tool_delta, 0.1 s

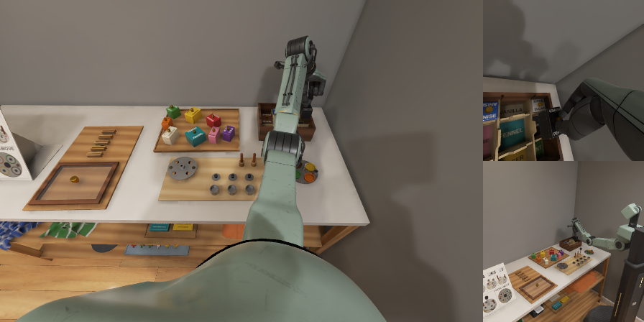R 292 479 711, 13 98 -16, 72 2 69, 0, tips 19 43 148, 22 69 150, 8 52 78, -13 46 75. Base. Head 20 52. Camera 624, 0 78 62, 100 0 0

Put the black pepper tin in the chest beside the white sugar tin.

R501502511500500500500t502517495i503483494m500500500r500501500 B500500500 E499500
